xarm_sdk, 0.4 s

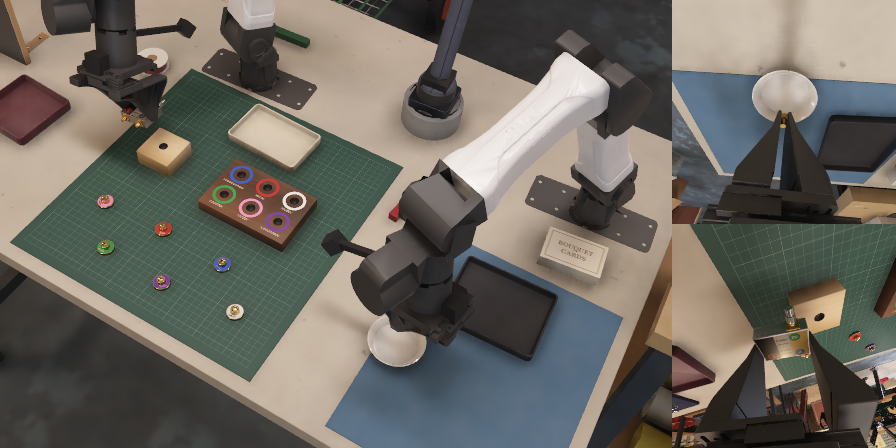R 272 -385 66, 35 12 -93, 7 99 16, 49. L 418 123 57, 6 14 -99, -98 22 -3, 7. Camera 930 248 963, -55 -24 -80, -46 89 5
right.set_servo_cartesian([272.4, -384.9, 66.0, 170.4, 19.4, 172.8])
right.set_gripper_position(558)
left.set_servo_cartesian([417.5, 122.9, 57.4, -178.3, 8.8, -102.3])
left.set_gripper_position(82)

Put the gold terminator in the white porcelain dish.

right.set_servo_cartesian([269.8, -423.2, 49.4, 173.2, 15.5, 163.9])
right.set_gripper_position(503)
left.set_servo_cartesian([417.9, 122.8, 56.8, -178.3, 8.7, -102.3])
left.set_gripper_position(28)
